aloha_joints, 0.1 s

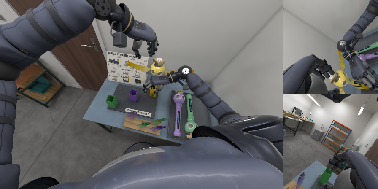R joints 10 44 -12 111 103 -70 -49, 414 -153 335, -5 50 -87, 27 84 47, 35, tips 15 22 124, 24 72 125, 7 72 125, -10 40 66, -21 39 59. L joints 97 14 -74 98 90 -63 -7, 460 -134 566, 24 -10 -96, 1 99 -10, 33, tips 15 -23 124, 21 -71 125, 4 -70 125, -12 -71 122, -27 -73 109. Torso joints 872. Base. Head -16 57. Camera 118 -20 810, 52 -15 -84, -28 -96 0
[1.686, 0.241, -1.286, 1.716, 1.565, -1.097, -0.124, 0.34, 0.015, -0.023, 0.124, 0.021, -0.071, 0.125, 0.004, -0.070, 0.125, -0.012, -0.071, 0.122, -0.027, -0.073, 0.109, 0.171, 0.763, -0.208, 1.943, 1.796, -1.224, -0.859, 0.37, 0.015, 0.022, 0.124, 0.024, 0.072, 0.125, 0.007, 0.072, 0.125, -0.010, 0.040, 0.066, -0.021, 0.039, 0.059, 0.872, 0.000, 0.000, 0.000, -0.280, 0.995]

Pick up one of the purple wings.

[1.686, 0.241, -1.285, 1.717, 1.565, -1.096, -0.125, 0.34, 0.015, -0.023, 0.124, 0.021, -0.071, 0.125, 0.004, -0.070, 0.125, -0.012, -0.071, 0.122, -0.028, -0.073, 0.109, 0.305, 0.690, -0.360, 1.905, 1.732, -1.326, -0.996, 0.36, 0.015, 0.022, 0.124, 0.024, 0.072, 0.125, 0.007, 0.072, 0.125, -0.010, 0.040, 0.066, -0.021, 0.039, 0.059, 0.872, 0.000, 0.000, 0.000, -0.280, 0.995]
